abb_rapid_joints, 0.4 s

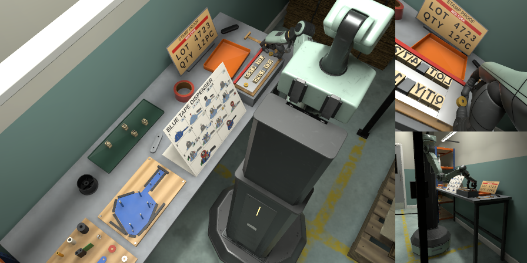R joints -25 25 87 31 -91 -52, 564 348 936, 0 0 -100, 11 99 0, 12, tips 18 35 128, 23 78 129, 8 53 76, -13 51 69. Torso joints 707. Base. Camera -636 -61 2296, 40 30 -87, 56 -82 -2
MoveAbsJ [-24.6,25.3,87.0,31.0,-90.8,-52.5], vmax, fine, tool0;
g_MoveTo 11.6;
Set_thumb [17.8,35.0,127.9];
Set_index [23.4,78.0,129.5];
Set_middle [8.1,53.3,76.2];
Set_ring [-13.5,50.5,68.5];
Set_torso [707.5];
Set_base [0.0,0.0,0.0];

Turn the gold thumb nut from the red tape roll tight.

MoveAbsJ [-24.1,35.5,69.5,38.0,-102.7,-81.6], vmax, fine, tool0;
g_MoveTo 10.3;
Set_thumb [22.8,36.0,128.9];
Set_index [22.9,78.6,130.0];
Set_middle [8.1,52.3,89.2];
Set_ring [-13.5,48.5,79.5];
